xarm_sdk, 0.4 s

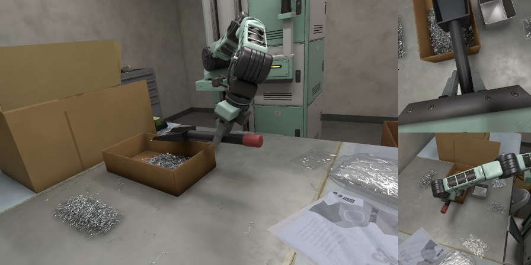R 751 211 140, 0 -49 -87, -100 1 0, 28. Camera 1299 573 394, -74 -59 -33, -59 80 -13
arm.set_servo_cartesian([750.6, 211.0, 140.4, -179.7, -29.0, -91.0])
arm.set_gripper_position(218)

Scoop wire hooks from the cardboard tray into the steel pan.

arm.set_servo_cartesian([694.1, 252.9, 146.8, -179.8, -26.7, -91.0])
arm.set_gripper_position(11)
